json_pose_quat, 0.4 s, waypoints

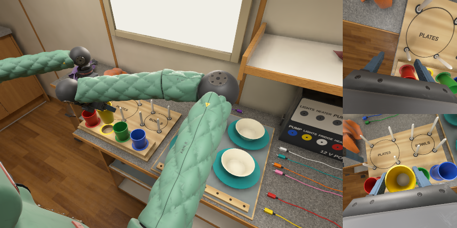R 562 252 188, 59 -1 -81, 0 -100 1, 67. L 657 447 134, 0 0 -100, 0 -100 0, 82. Base. Camera 137 -334 765, 62 37 -69, 49 -87 -3
{"right": {"position": [0.562, 0.252, 0.188], "rotation": [0.003, 0.951, 0.000, 0.308], "gripper": 0.067}, "left": {"position": [0.657, 0.447, 0.134], "rotation": [0.000, 1.000, 0.002, -0.001], "gripper": 0.082}, "base": [0.000, 0.000, 0.000]}

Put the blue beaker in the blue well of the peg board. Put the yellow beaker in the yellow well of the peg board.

{"right": {"position": [0.561, 0.286, 0.136], "rotation": [0.001, 0.951, 0.000, 0.309], "gripper": 0.063}, "left": {"position": [0.657, 0.447, 0.130], "rotation": [-0.001, 1.000, 0.002, 0.001]}}
